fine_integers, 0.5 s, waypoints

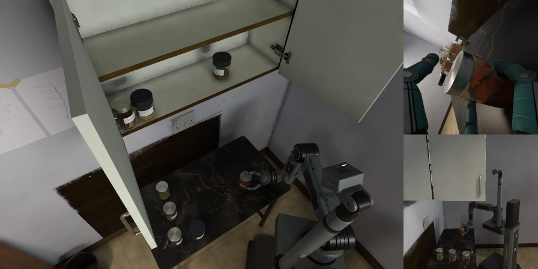R 419 368 77, -24 96 -13, 3 -13 -99, 96, tips 0 -68 147, 42 27 148, -43 28 149. Camera -375 459 1461, 61 15 -78, 23 -97 0
41864,36844,7703,-16923,-2058,1804,9614,0,-6750,14712,4163,2718,14845,-4272,2784,14868

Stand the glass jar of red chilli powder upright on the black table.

41809,36971,7376,-16952,-2064,1826,10575,0,-6746,14698,4203,4116,14845,-3991,4170,14772
